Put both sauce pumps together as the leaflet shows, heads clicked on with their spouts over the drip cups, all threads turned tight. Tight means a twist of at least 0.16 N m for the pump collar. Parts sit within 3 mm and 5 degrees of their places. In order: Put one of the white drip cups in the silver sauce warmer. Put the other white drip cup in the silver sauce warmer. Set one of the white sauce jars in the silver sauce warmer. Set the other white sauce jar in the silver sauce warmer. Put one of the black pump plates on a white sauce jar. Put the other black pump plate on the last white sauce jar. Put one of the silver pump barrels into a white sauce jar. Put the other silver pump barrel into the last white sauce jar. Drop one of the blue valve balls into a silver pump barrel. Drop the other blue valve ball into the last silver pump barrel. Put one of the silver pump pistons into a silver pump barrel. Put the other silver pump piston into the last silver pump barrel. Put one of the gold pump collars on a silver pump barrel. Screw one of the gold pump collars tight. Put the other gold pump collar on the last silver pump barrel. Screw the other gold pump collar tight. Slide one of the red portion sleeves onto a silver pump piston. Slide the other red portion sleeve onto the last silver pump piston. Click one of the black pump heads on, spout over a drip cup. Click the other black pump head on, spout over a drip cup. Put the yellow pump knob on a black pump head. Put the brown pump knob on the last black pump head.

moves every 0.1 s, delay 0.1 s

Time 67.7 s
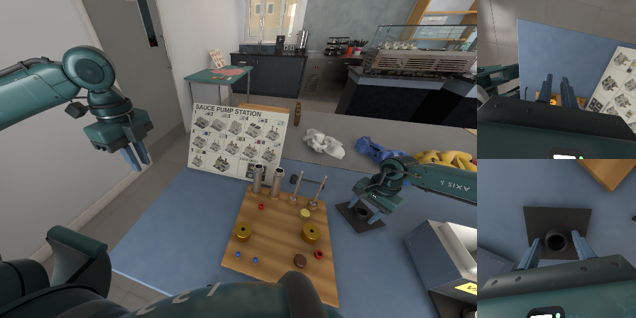C539 R607626325500600500450500587059e618541258 L438568322500600499535500594017e378534283

R500500500500500500460
R500500500500500500460
R500500500500500500490
R500500500500500500490
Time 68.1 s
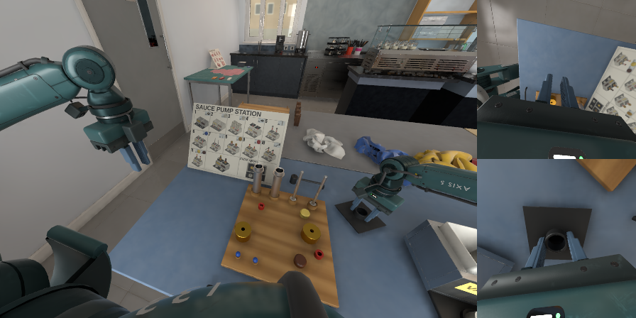C539 R607626325500600500450500587040e618541258 L438568322500600499535501594017e378534283

R500500500500500500490
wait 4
R500490500
R500477500
R500461500
R501451500
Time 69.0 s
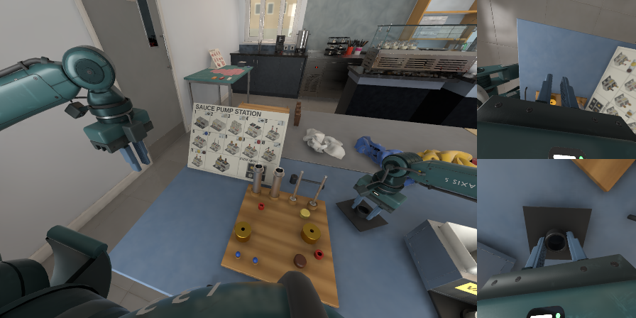C539 R607622324500600500450500587040e619539257 L438568322500600499535501594017e378534283

R501446499500501500500e503474491
R503447496499502500500e502473490
R510452488499505500500
R519460479499508500500
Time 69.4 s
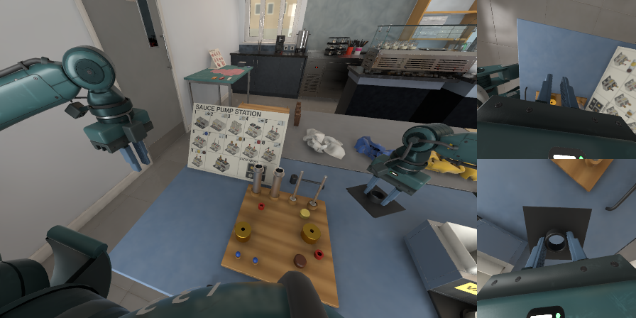C539 R608600324500600500452500588040e621528252 L438568322500600499535501594017e378534283

R528474470500512500500
R534488463500515500500
R536496460500517500500
R537498460500517500500
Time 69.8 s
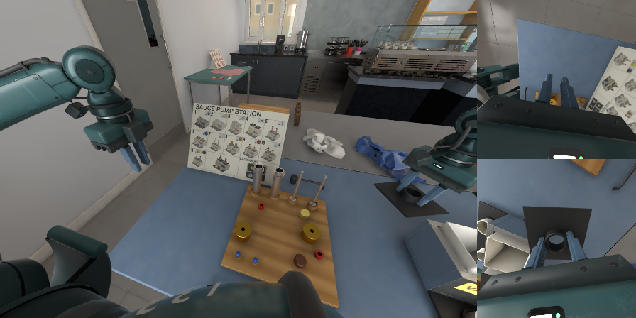C539 R618588312500600500467500594040e627525238 L438568322501600499535501594017e378534283

R537499459499517500500
R536499460499516500500
R534499462500515499500
R530498467500514499500
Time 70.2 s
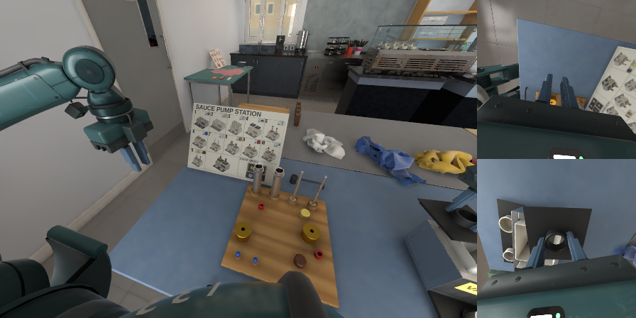C539 R636588292500600500494500600040e632530216 L438568322501600499535501594017e378534283

R523499475499511500500
R515499484499507500500
R507499492
R502500498500501500500
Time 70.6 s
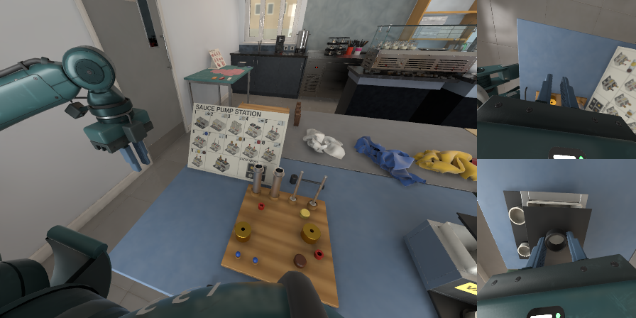C539 R644587283500600499508501600040e632533210 L438568322501600499535501594017e378534283

hold
hold
hold
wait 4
R494504501
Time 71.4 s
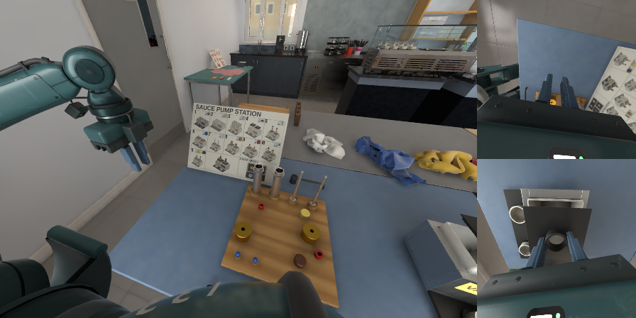C539 R644587283500600499509501600040e632533209 L438568322500600499535501594017e378534283

R490509501500499501500e500499500
R493510500e500499500
R497508500e500501499
R499508500e500502500
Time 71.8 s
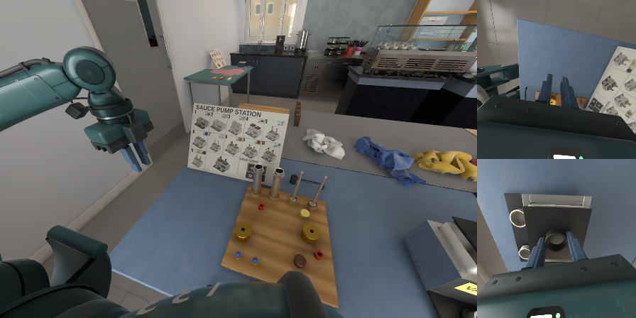C539 R642591283499600499508501600040e632533209 L438568322500600499535500594017e378534283

R500508500
R500508500
R499507499
R499505499
